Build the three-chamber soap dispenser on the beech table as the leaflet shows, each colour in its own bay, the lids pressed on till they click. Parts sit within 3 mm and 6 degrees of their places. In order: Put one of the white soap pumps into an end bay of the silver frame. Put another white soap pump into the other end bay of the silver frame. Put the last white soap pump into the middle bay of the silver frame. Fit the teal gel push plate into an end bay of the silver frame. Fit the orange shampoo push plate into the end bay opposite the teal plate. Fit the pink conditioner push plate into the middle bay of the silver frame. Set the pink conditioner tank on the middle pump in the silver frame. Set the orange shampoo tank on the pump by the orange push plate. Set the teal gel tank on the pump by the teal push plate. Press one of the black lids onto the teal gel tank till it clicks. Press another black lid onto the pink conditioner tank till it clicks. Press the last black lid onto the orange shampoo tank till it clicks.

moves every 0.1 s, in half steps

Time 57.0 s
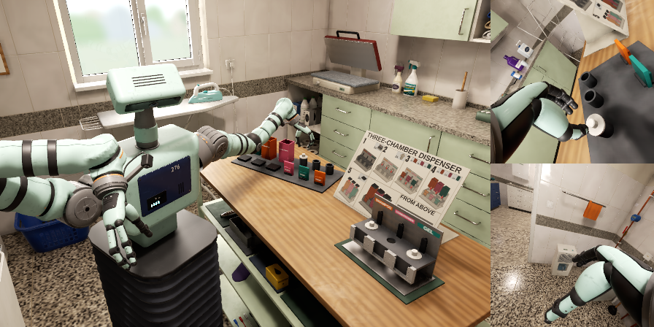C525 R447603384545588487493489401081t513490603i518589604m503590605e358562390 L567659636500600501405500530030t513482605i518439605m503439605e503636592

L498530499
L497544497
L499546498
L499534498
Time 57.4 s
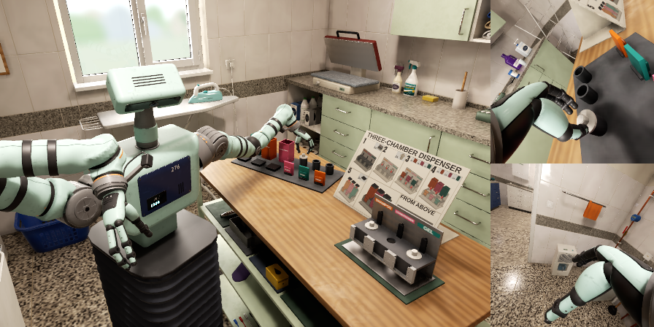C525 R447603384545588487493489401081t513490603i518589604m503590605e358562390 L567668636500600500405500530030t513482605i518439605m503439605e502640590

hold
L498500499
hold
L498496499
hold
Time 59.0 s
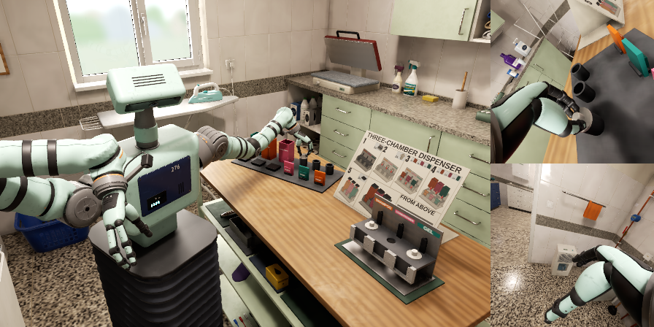C525 R447603384545588487493489401081t513490603i518589604m503590605e358562389 L567670636500600501405500530014t513474605i517446605m503448605e502641590

Lt499495500i500504500m500505500
Lt499500500i500504500m500505500
Lt500497499i500501500m500501499
Lt501490496i500504498m501502498
Lt502483494i500507497m501504498
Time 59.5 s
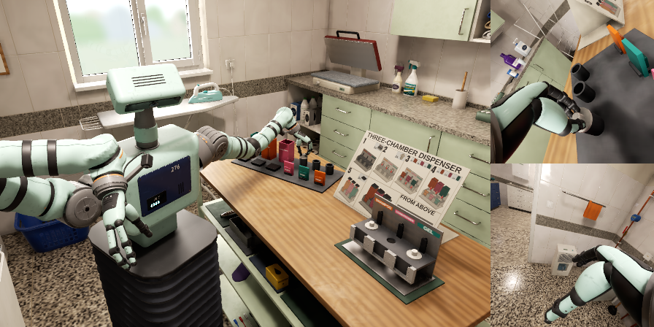C525 R447603384545588487493489401081t513490603i518589604m503590605e358562390 L567670636500600501405500530010t513472605i518448605m503450605e502641590

Lt502483494i500509497m501506498
Lm500506497
Lt500490497i499506498m500505498
hold
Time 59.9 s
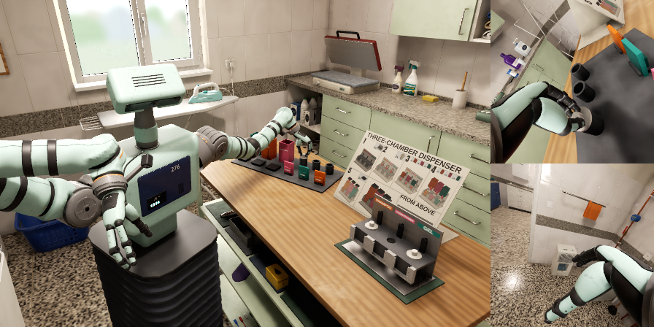C525 R447603384545588487493489401081t513490603i518589604m503590605e358562390 L567670636500600501405500530009t513471604i518449605m503450605e502641590

Lm500504498
L499492498
L499470498
L498446499
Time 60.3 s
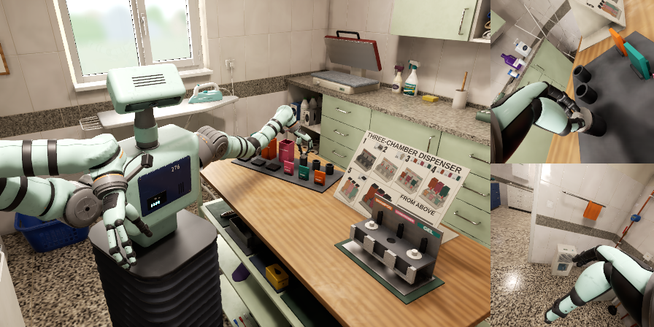C525 R447603384545588487493489401081t513490603i518589604m503590605e358562390 L567666636500600500405500530009t513471604i518449605m503450605e502640590

L498436499
L500434492
L505444463498502499500e510504493
L514454429498506501500
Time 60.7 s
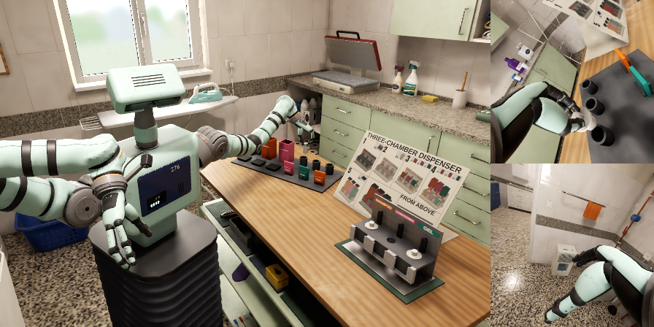C525 R446603384545588487493489401081t513490603i518589604m503590605e358562389 L568654630500600500405500531009t513471604i518449605m503450605e503637591

L521464404500508500500t501488496i500507498
L524472388500510500500t501486495i500508497m501505498
L525474382498512501500t501484494i500509497m501506498
L525474382496512501500i499509497
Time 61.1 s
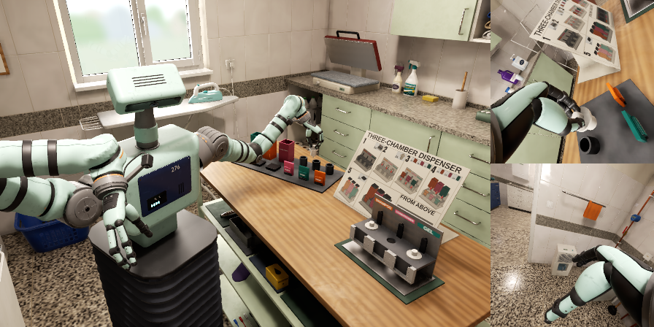C525 R447603384545588487493489401081t513490603i518589604m503590605e358562390 L574648606500600502408499538008t513470604i518449605m504450605e504645587

L523474382496512499500e510514484
L523474382496512499500t501485495m500506497e516510483
L525474382498512501500e519500486
L525474382498510501500e523494487
